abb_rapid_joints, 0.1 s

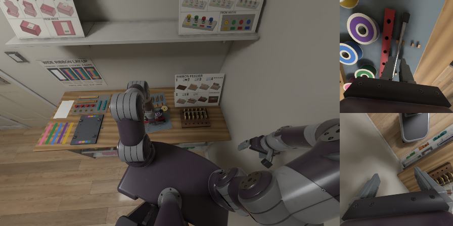R joints 31 -8 40 119 0 29 -31, 276 -319 308, 0 0 -100, 0 100 0, 94. L joints 23 38 69 64 0 10 101, 351 313 37, -1 0 -100, -83 -56 1, 20. Torso joints 853. Base. Head 21 59. Camera 4 24 913, 48 18 -86, 36 -93 0
T_ROB_R: MoveAbsJ [31.1,-8.3,39.8,119.4,0.0,29.2,-31.0], vmax, fine, tool0;
T_ROB_R: g_MoveTo 94.0;
T_ROB_L: MoveAbsJ [23.2,38.1,68.8,63.9,-0.3,9.6,101.2], vmax, fine, tool0;
T_ROB_L: g_MoveTo 19.9;
Set_torso [853.2];
Set_base [0.0,0.0,0.0];
Set_head [21.0,59.1];

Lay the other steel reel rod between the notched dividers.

T_ROB_L: MoveAbsJ [23.1,41.7,68.4,61.5,-0.5,8.8,101.3], vmax, fine, tool0;
Set_base [0.0,0.2,0.0];
